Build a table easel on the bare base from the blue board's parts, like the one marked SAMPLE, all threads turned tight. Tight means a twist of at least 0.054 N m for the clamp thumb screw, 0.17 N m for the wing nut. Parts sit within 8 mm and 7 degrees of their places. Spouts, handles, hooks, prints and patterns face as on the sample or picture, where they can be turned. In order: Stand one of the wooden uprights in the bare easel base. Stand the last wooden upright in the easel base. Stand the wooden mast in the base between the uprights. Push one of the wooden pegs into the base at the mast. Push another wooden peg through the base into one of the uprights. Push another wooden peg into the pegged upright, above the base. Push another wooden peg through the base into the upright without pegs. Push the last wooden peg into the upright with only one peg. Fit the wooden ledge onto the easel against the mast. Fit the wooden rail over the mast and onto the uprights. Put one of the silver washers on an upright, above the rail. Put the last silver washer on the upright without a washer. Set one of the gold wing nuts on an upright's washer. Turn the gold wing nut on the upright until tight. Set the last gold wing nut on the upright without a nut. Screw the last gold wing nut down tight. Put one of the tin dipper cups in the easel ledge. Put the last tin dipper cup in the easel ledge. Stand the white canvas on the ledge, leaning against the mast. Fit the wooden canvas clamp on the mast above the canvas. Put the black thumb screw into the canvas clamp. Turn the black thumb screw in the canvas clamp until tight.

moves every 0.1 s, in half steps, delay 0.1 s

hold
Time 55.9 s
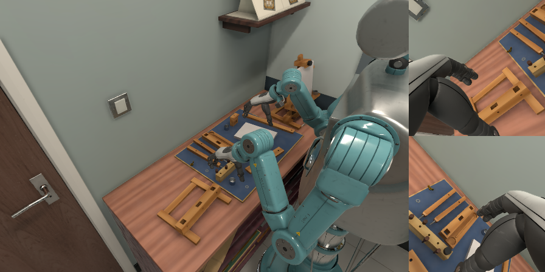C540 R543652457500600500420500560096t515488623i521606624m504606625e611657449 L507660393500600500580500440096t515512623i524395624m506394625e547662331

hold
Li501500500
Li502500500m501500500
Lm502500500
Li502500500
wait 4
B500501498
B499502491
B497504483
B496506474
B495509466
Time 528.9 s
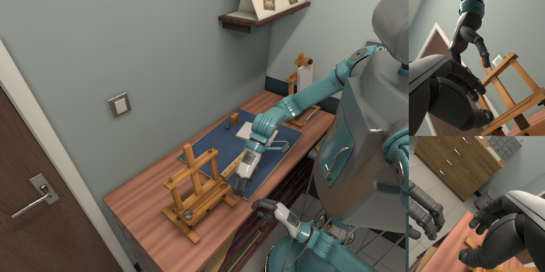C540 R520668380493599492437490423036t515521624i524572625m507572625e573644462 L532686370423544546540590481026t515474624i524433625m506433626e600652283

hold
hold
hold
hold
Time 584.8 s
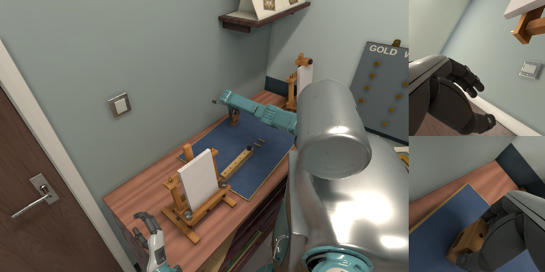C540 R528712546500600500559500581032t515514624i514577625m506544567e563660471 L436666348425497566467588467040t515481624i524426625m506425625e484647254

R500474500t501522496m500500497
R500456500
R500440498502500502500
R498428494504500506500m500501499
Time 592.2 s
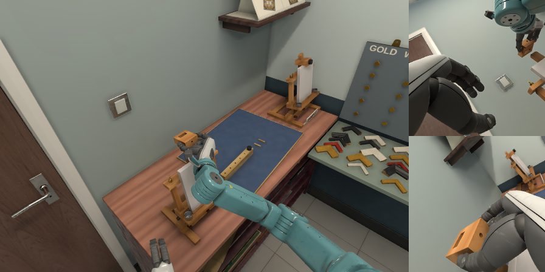C540 R475630401430518570571500571032t514514624i515577625m506545563e547667345 L459656322466541585515591462040t515481624i524426625m506425625e441648210

R502504500
R504510502500502500500
R506516502502502502500
R506522500502502502500
R506522500
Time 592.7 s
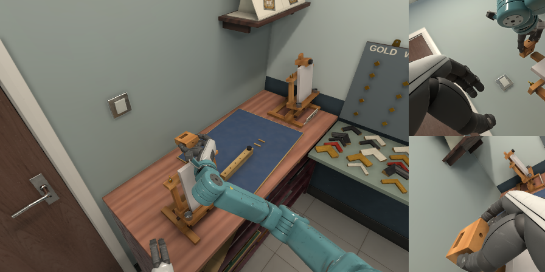C540 R476632401431517570571500570032t514514624i515577625m506545563e548668345 L459656322466541585515591462040t515481624i524426625m506425625e441648209

R504520498
R502520498
R502524496
R504532496
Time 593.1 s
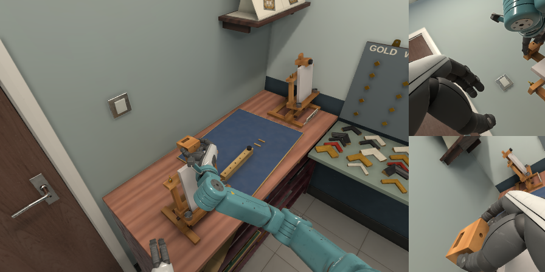C540 R477636401431517571572500570032t515514624i515577625m506545563e550670343 L459656322466541585515591462040t515481624i524426625m506425625e441648209

R506536496e520512495
R506536496e518510495
R504532496e514510495
R502526498
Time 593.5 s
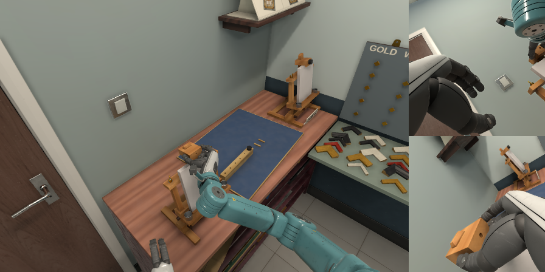C540 R478643400431517571572500570032t514514624i515577625m506545563e554673342 L459656322466541585515591462040t515481624i524426625m506425625e441648209

R502518498
R502512498
R502508498
hold
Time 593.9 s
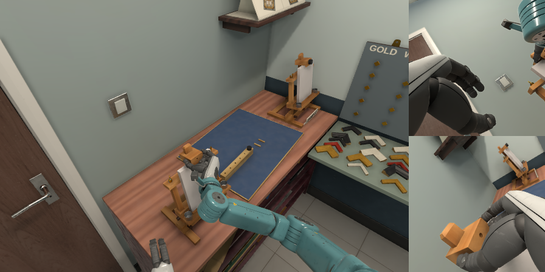C540 R478648400431517571572500570032t514514624i515577625m506545563e556675341 L459656322466541585515591462040t515481624i524426625m506425625e441648209

hold
Rt501516498i502483497 L504500492
Rt500506500i500494500 L509500481
Rt500499500i500501500 L518502465498500498500
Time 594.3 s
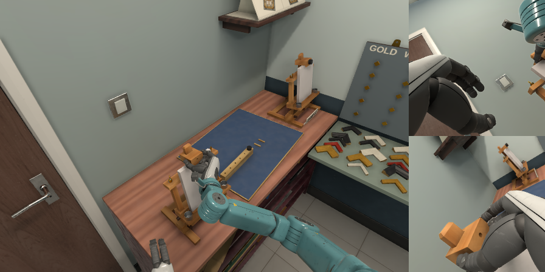C540 R478648400431517571572500570032t515514624i515578625m506545563e556675341 L459656321466541585515591462040t515481624i524426625m506425625e441648209

R502500498t500499500i500501500 L521502457
R508498492t500498500i500502500 L520500463500500500500e493502480
R515496483t500498500i500502500 L513500475e495498488
R528492470t500495500i500506500m500500502 L507500488
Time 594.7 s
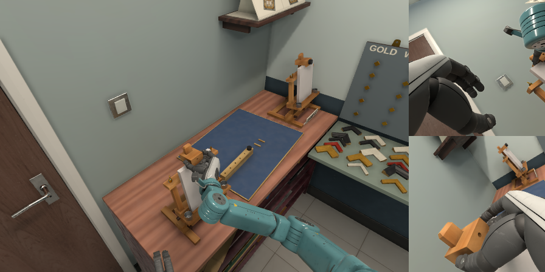C540 R479648399431517571572500570036t515512624i515580626m506545563e557675341 L463657313467542584515591461040t515481624i524426625m506425625e439650205

R538490464t500495500i500506500m500499506
R534490468t500497500m500500506
R523494477m500500506e518500501
R511498489m500500506e510498503
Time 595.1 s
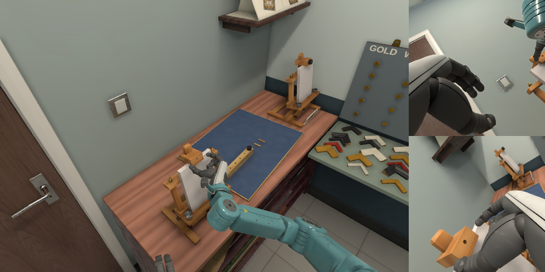C540 R486646392431517570571500570043t515507625i515586626m506544568e562676340 L464657312466542585515591461040t515481624i524426625m506425625e439649204

Rm500499505
R500500500
hold
hold
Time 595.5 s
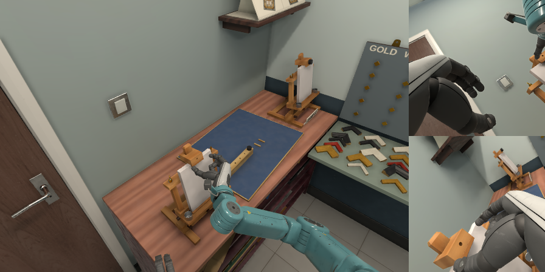C540 R487646391431517571572500570043t515507624i515586626m506543574e563676340 L464657312466542585515591461040t515481624i524426625m506425625e439650204

hold
R498500502
hold
R498500500
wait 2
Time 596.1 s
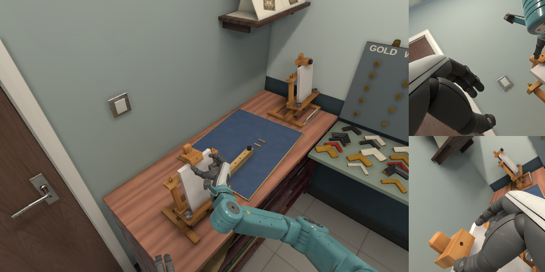C540 R487646391431517571572500570043t515507624i515586626m506543574e563676340 L464657312466542585515591461040t515481624i524426625m506425625e439650204

hold
Ri501501500m500500501
Rt500496501i502506501m499501512
Rt500489500i505513500m499514534
Rt500483499i506516499m499544548
Rt500485498i506512498m501558539
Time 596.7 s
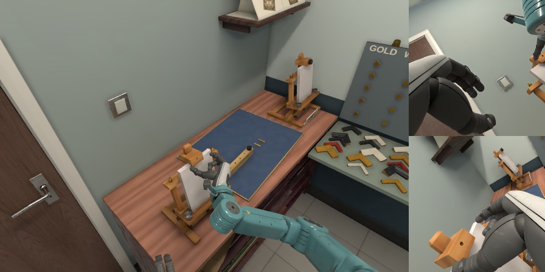C540 R487646391431517571572500570056t515501625i518595626m505547596e563676340 L464657312466542585515591461040t515481624i524426625m506425625e439650204

Rt500490498i505508498m501546518
Rm501528502
hold
hold
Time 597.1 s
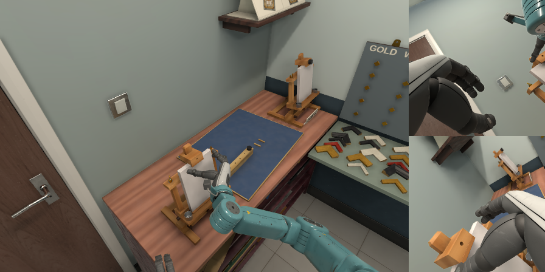C540 R487646391431517571572500570096t515488623i524604625m506602625e563676340 L464657312466542585515591461040t515481624i524426625m506425625e439650204

R506494500502496498500t500506501i500498500m500497500
R514488497502492492500t500512501i500493500m500490500
R524478493503486486500t500516501i500489500m500487500
R527472490507480484500t500513500m500487500
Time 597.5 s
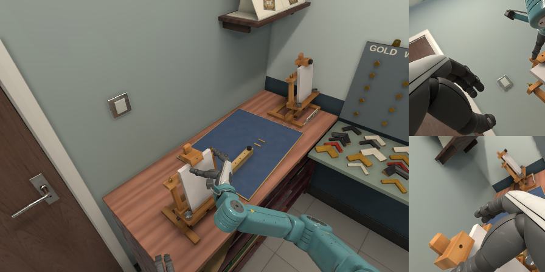C540 R489644390429519568569496573088t515496624i524598626m506599625e565675341 L464657312466542585515591461040t515481624i524426625m506425625e439650204

R524474493507482486500t500512500i500491499m500487500
R516482495503488490500t500514500i500489500m500488500e539472514
R506492498502494494500t500515500i500488500m500488500
R502498498t500513500i500487500m500488500
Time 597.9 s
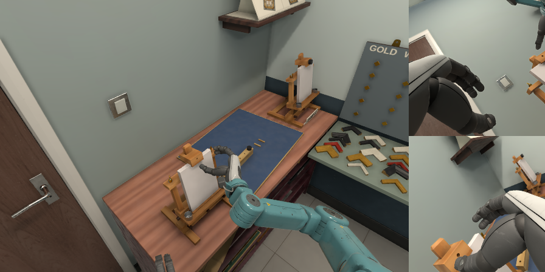C540 R493640388424523560559488580058t515512624i524585625m506583625e576669344 L464657312467542585515591461040t515481624i524426625m506425625e439649204

Ri500488500m500489500
Rt500502500i500495500m500495500
Rt500502500i500495500m500496500
Ri500499500m500499500 B502498497
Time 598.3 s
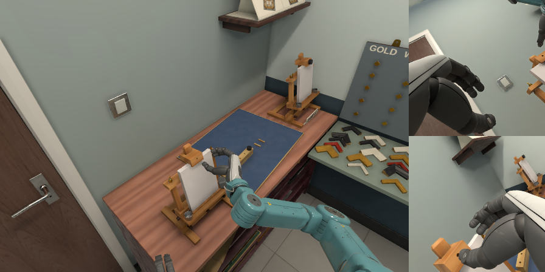C540 R493640388424523560559487580037t515521624i524574625m506572625e577669345 L464657312466542585515591461040t515481624i524426625m506425625e439650204

Rt501508498i500495499m500496499 B507491489
Rt500501500i500499500m501500500 B513481477
Rt501508498i500496499m500496499 B520472465
Rt500497501i500501501m500501501 B525463455
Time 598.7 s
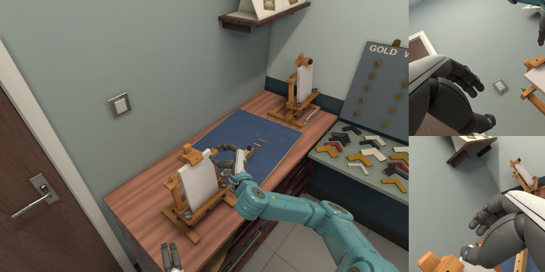C540 R500639397427523564563487577030t515525624i524570625m506570625e580669349 L467656322471541586513591461040t515481624i524426625m506425625e438649213

B530456447
L500500502 B533451441
B535449437
B535447436
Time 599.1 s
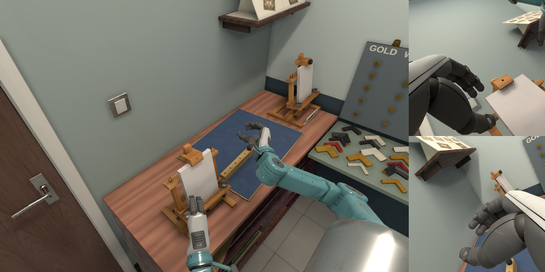C540 R529640427439523575575487565032t515524624i524571626m506571625e598669365 L484657359485542590507591459040t515481624i524426625m506425625e436649253

B535448437
B533450439
B530455444
B526461452
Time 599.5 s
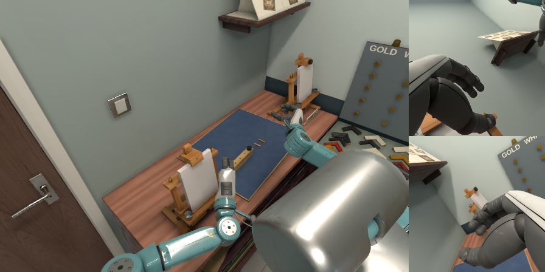C540 R567640455454524586586487550033t515523624i524571626m506571625e624669380 L510657396503542591498591458040t515481624i524426625m506425625e443649302

B521469462
B515478473
B509488485
hold
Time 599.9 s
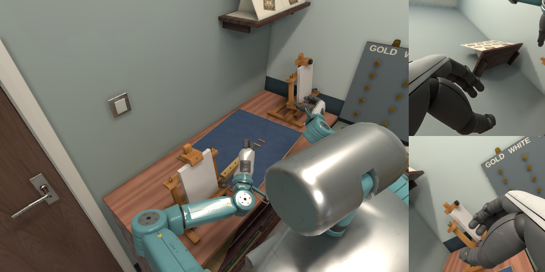C540 R591640467463524590591487540033t515523624i524571626m506571625e641669387 L528657415512542590494591459040t515481624i524426625m506425625e452649332

hold
hold
hold
hold
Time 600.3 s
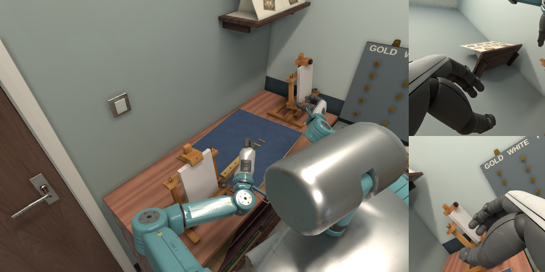C540 R591640467464523590591487540033t515523624i524571626m506571625e642669387 L527656414513542590494591459040t515481624i524426625m506425625e452649333

hold
hold
R496506500500496496500
R492512502498490492500
R484520503497484484500
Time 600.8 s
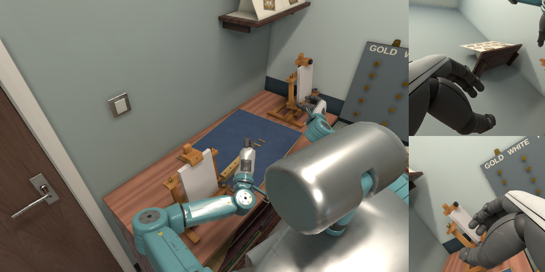C540 R590640467463524590590486541033t515523624i524571626m506571625e642669387 L528657414513542590494591459040t515481624i524426625m506425625e452649333

R476526505497478478500
R472534506495474476500
R472534506494470474500
R472534506494470474500e534462494
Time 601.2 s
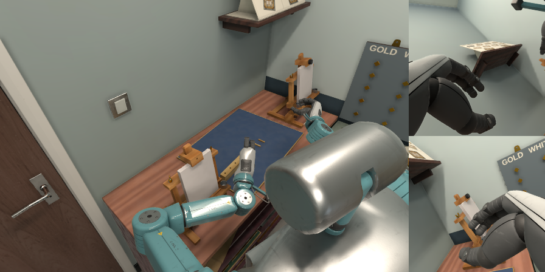C540 R586646468454532583580476554033t515523624i524571626m506571625e647666385 L528657414513542590494591459040t515481624i524426625m506425625e452649333

R470534508494472474500
R470534508494472472500
R470534506494470474500
R470534506494470474500
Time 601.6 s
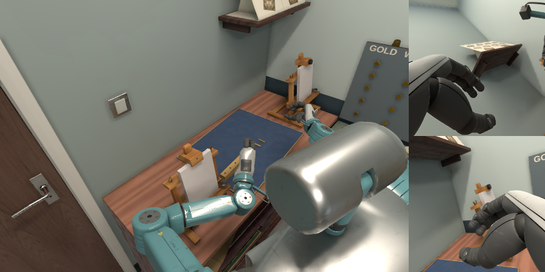C540 R579654469445545571561464570033t515523624i524571626m506571625e653659385 L528657415513542590494591459040t515481624i524426625m506425625e452650333

R470534506494470474500
R470534508496472474500
R468534508496472474500
R468534508494472472500
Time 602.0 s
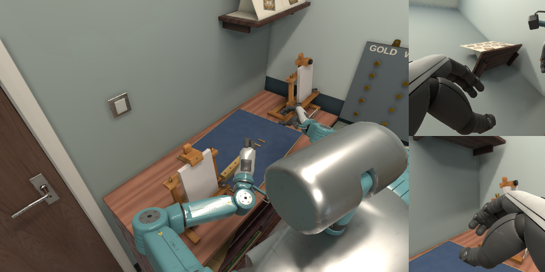C540 R573662470442559556537457583033t515523624i524571626m506571625e654653386 L528656414513542590494591459040t515481624i524426625m506425625e452649333

R468534508494470472500
R468534508494470474500
R468534506494472474500
R468534506494472474500
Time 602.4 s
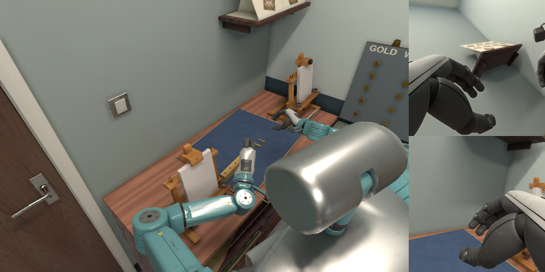C540 R566670471444572542510456589033t515523624i524571626m506571625e652651390 L528656414513542590494591459040t515481624i524426625m506425625e452650333

R466534506494472474500
R466534508494470474500
R466534508496470474500
R468534506496472472500
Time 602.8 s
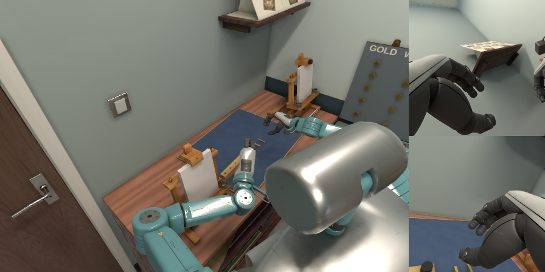C540 R559677472452583527483461590033t515523624i524571626m506571625e647651395 L528657414513542590494591459040t515481624i524426625m506425625e452650334

R466536506494472472500
R466536506494470472500
R466536506496470474500
R466534506496472474500
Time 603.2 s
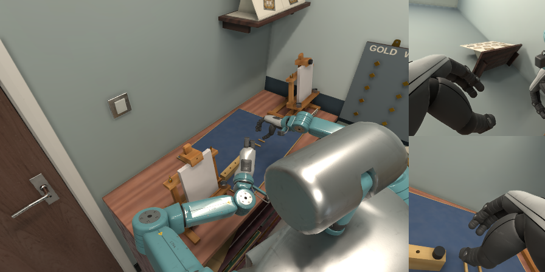C540 R553685473465592515457470585033t515523624i524571626m506571625e638651401 L528657414513542590494591459040t515481624i524426625m506425625e452650334

R466536506494472472500
R467536510494472472500
R469534512496472474500
R471532514496472474500
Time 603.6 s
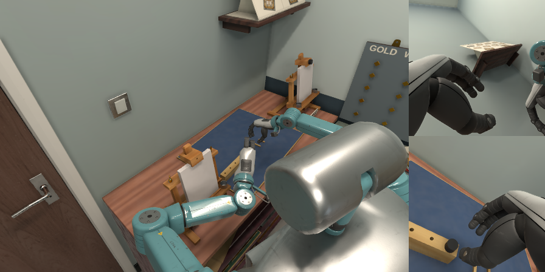C540 R546693474481598505436484575033t515523624i524571626m506571625e626652407 L528657414513542590494591459040t515481624i524426625m506425625e452650334

R475530514497474476500
R481522511497480482500
R488514509499488488500
R496506504500494494500
